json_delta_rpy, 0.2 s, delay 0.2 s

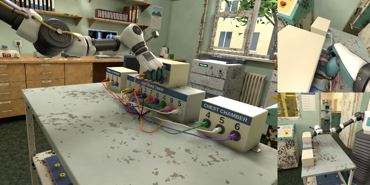R 476 -688 936, 33 -19 -92, -65 -76 -7, 1, tips 17 35 106, 19 57 109, 7 45 62, -10 44 56, -22 42 51. Base. Camera -303 -816 1109, 93 25 -27, 28 -96 8

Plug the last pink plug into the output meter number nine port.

{"arm": {"grip": 0.12, "thumb": {"thumb_x": -0.1, "thumb_y": -6.2, "thumb_z": 1.2}, "index": {"index_x": -1.1, "index_y": 7.3, "index_z": -0.3}, "middle": {"middle_x": 0.0, "middle_y": -1.0, "middle_z": 2.9}, "ring": {"ring_x": 0.1, "ring_y": -1.1, "ring_z": 2.1}, "little": {"little_x": -0.3, "little_y": -0.9, "little_z": 0.8}}}
